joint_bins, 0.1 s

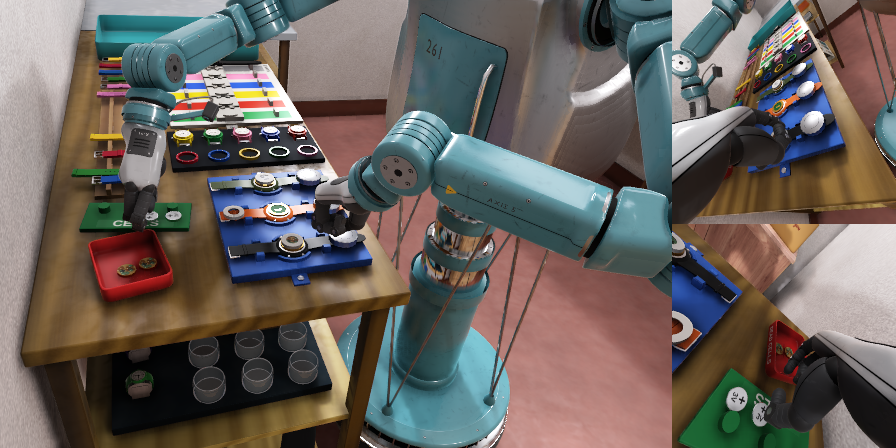R joints 67 21 -66 66 70 -51 -29, 614 -72 829, 12 -4 -99, 47 88 2, 14, tips 17 27 106, 18 68 108, 6 44 73. L joints 55 51 -64 117 77 -60 -23, 403 130 859, 0 2 -100, -19 98 2, 0, tips 33 -78 94, 29 -110 121, 5 -40 64. Torso joints 287. Base. Camera 735 593 1297, -47 -67 -57, -86 51 11

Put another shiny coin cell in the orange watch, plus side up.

127 132 129 133 127 125 139 38 128 128 128 128 128 128 128 128 128 128 128 128 128 128 128 128 0 128 128 128 128 128 128 128 128 128 128 128 128 128
